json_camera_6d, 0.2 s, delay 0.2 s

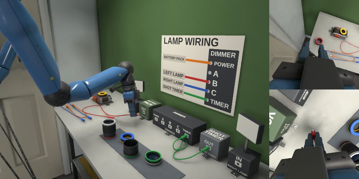R -6 118 938, 16 95 27, -13 29 -95, 11. L -563 -182 1233, 54 52 66, 68 20 -71, 30. Base. Camera 448, -2 -96 -29
{"right": {"position": [-0.006, 0.118, 0.938], "rotation": [0.978, -0.116, -0.174, -0.134, 0.290, -0.948], "gripper": 0.011}, "left": {"position": [-0.563, -0.182, 1.233], "rotation": [0.499, -0.832, 0.241, 0.675, 0.199, -0.710], "gripper": 0.030}, "base": [0.000, 0.000, 0.000]}

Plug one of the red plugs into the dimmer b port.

{"right": {"position": [0.065, 0.143, 0.863], "rotation": [0.936, -0.248, 0.250, 0.314, 0.268, -0.911], "gripper": 0.000}, "left": {"position": [-0.563, -0.182, 1.233], "rotation": [0.501, -0.831, 0.243, 0.675, 0.200, -0.710], "gripper": 0.030}, "base": [0.000, 0.000, 0.000]}
